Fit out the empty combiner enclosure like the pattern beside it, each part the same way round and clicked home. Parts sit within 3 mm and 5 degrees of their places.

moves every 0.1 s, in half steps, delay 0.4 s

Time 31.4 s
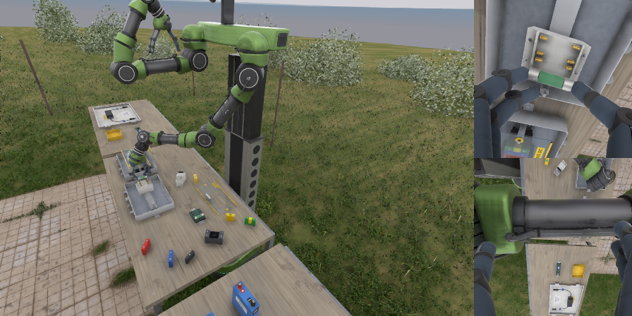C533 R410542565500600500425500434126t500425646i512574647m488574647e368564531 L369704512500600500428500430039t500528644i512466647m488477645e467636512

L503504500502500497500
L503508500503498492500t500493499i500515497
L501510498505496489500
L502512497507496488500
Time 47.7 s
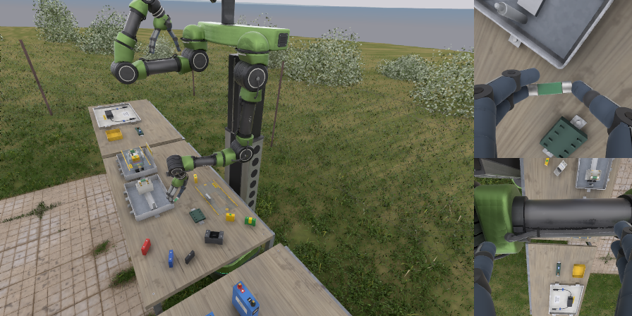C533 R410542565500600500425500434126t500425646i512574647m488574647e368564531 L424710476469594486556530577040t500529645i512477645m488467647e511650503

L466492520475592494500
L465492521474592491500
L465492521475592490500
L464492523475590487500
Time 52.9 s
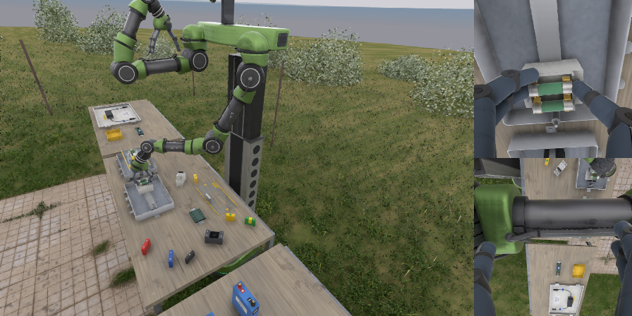C533 R410542565500600500425500434126t500425646i512574647m488574647e368564531 L374709503501600501407501463040t500529645i512477645m488467646e476641507

Lt500495499m500510498
Lt500496500i500497501m500509499
hold
Lt500494499i500499500m500511498
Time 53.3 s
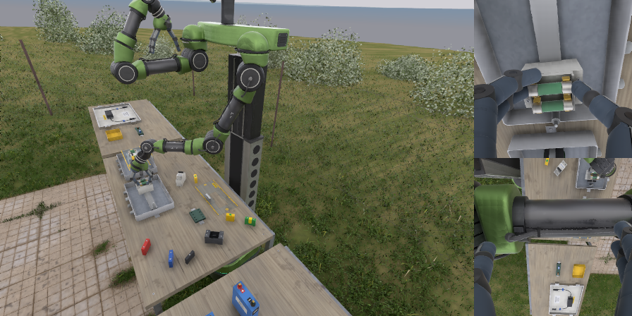C533 R410542565500600500425500434126t500425646i512574647m488574647e368564531 L374709503501600501407501463039t500529645i512479645m488467646e476641506

Lm500510499
L506500499t500497499m500505499
L507498500t500501500m500499500
Lt500502500i500498500m500498500
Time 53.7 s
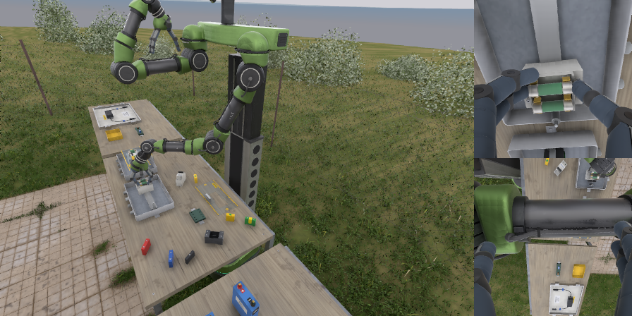C533 R410542565500600500425500434126t500425646i512574647m488574647e368564531 L374709503501600501407501463041t500530646i512476646m488467647e476641506

Lt500503500i500497500m500497500
L504494501t500504500i500495501m500496500
L503486502t500509500i500488501m500492500
L503478502t500507500i500489501m500495500
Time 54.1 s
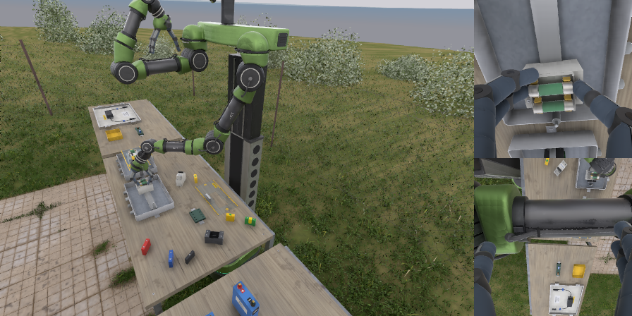C533 R410542565500600500425500434126t500425646i512574647m488574647e368564531 L374709503501600501407501463042t500531646i512476645m488466647e476641506

L502476501m500499500
L512478507i500496500m500502500
L528482516
L544490525499498502500i500498500
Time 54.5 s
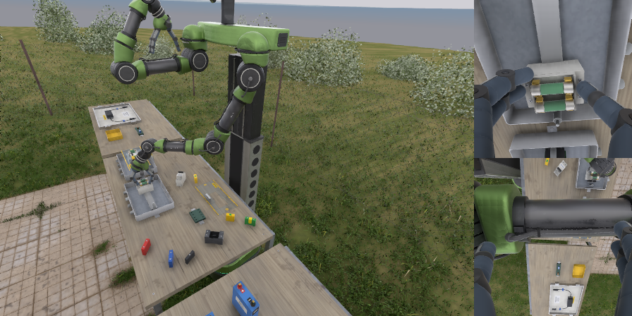C533 R410542565500600500425500434126t500425646i512574647m488574647e368564531 L375708503501600501407501463055t500537646i512468646m488460647e477642506

L552496531
L544500527
hold
hold
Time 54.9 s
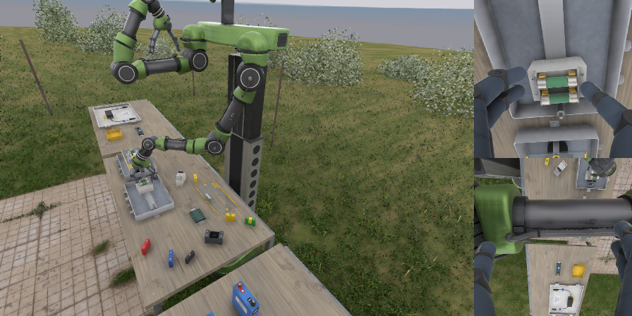C533 R410543565500600500425500434126t500425646i512574647m488574647e368564531 L377705505501600501407501463061t500540646i512463646m488461647e479642507

L504500501
hold
hold
hold
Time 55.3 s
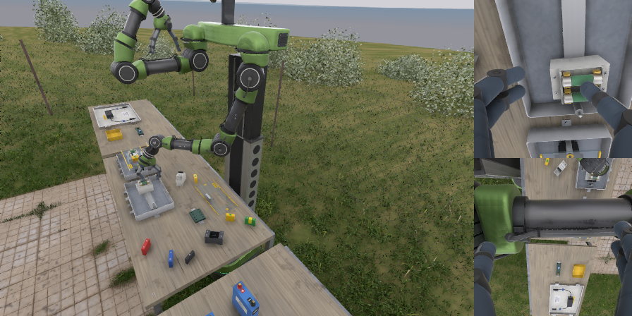C533 R410542565500600500425500434126t500425646i512574647m488574647e368564531 L383705509500600500407500462061t500540646i512462646m488461647e486645508

L503504502
L502508504497500500500
L502512504
L502512501498500499500
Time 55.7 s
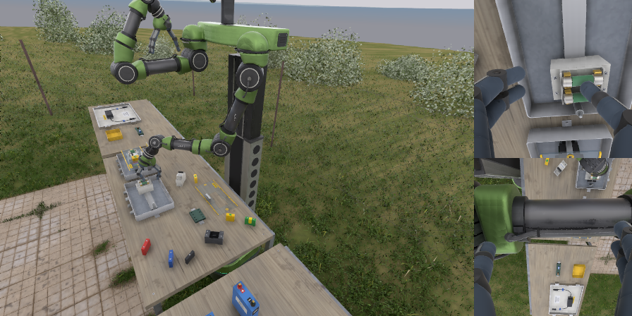C533 R410542565500600500425500434126t500425646i512574647m488574647e368564531 L383705509500600500407500462061t500540646i512462646m488461647e486645508

L504512498501500498500
L506512499502498497500
L508516499
L511520498502500494500
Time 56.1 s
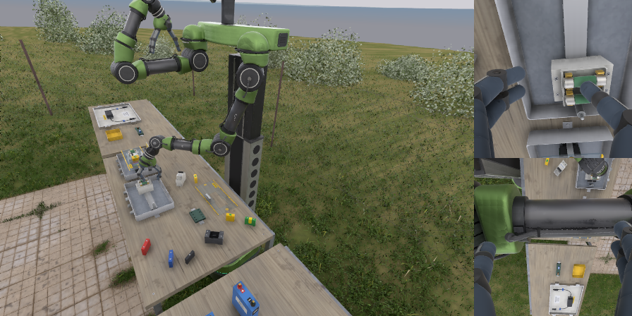C533 R410542565500600500425500434126t500425646i512574647m488574647e368564531 L383706509500600499407500462061t500540646i512462646m488461647e486645508

L511524498501500491500
L514528498503500490500
L514534498
L517538497504500488500
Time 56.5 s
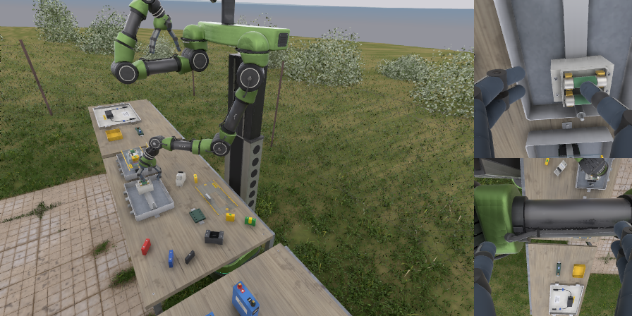C533 R410542565500600500425500434126t500425646i512574647m488574647e368564531 L383707509500600500408500462061t500539645i512462646m488461647e485645508

L518542499503498485500
L520546497505498484500
L521550498506498482500t500500502
L498500499500500500500t500500503
